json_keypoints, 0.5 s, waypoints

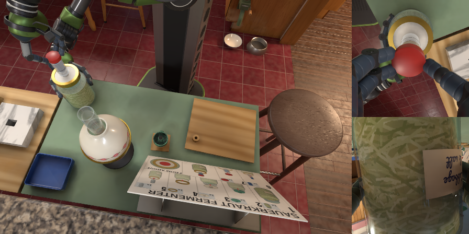R 440 -176 841, 49 80 -34, -85 52 0, 100, tips 0 -58 145, 12 59 147, -12 59 147. L 441 -175 1026, -1 0 -100, 99 -17 -1, 30, tips 0 23 144, 12 -26 146, -12 -23 146. Base. Camera 661 332 1534, -39 -14 -91, -46 89 6
{"right": {"points": [381.7, -272.9, 882.2, 491.5, -207.6, 841.0, 388.9, -145.2, 841.6], "thumb": [0.0, -58.3, 145.2], "index": [11.5, 58.8, 146.5], "middle": [-11.5, 59.0, 146.5]}, "left": {"points": [442.7, -175.0, 1145.8, 466.3, -179.3, 1025.6, 416.5, -170.9, 1026.1], "thumb": [0.0, 23.2, 144.2], "index": [11.5, -25.6, 146.0], "middle": [-11.5, -23.1, 146.0]}, "base": [0.0, 0.0, 0.000]}

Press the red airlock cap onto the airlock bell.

{"right": {"points": [381.9, -273.3, 881.6, 485.4, -204.1, 840.4, 395.3, -149.4, 841.0], "thumb": [0.0, -23.4, 144.1], "index": [11.5, 30.5, 146.6], "middle": [-11.5, 31.9, 146.6]}, "left": {"points": [446.7, -176.8, 1132.7, 460.7, -178.9, 1012.2, 425.4, -173.0, 1013.3], "thumb": [0.0, -1.0, 134.2], "index": [11.5, -2.0, 137.3], "middle": [-11.5, -0.6, 137.3]}, "base": [0.1, -0.1, 0.000]}
